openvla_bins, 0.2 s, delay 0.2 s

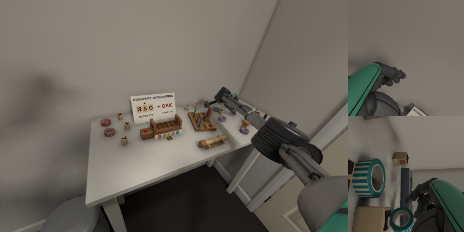R 368 -44 786, 65 63 43, 16 -67 72, 41, tips 15 9 124, 15 85 125, 6 43 74, -10 40 66, -21 39 60. L -210 -145 126, 45 -15 88, 88 27 -40, 96, tips 15 12 123, 21 -106 124, 4 -106 125, -13 -107 122, -28 -104 102. Base. Head -25 21. Camera 386, 11 -83 -55

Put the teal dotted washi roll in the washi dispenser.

128 128 128 128 128 128 83 128 130 128 128 126 128 128 128 128 128 128 128 128 128 128 128 128 128 128 128 128 255 128 128 128 128 128 128 128 128 128 128 128 128 128 128 128 128 128 128 128 128
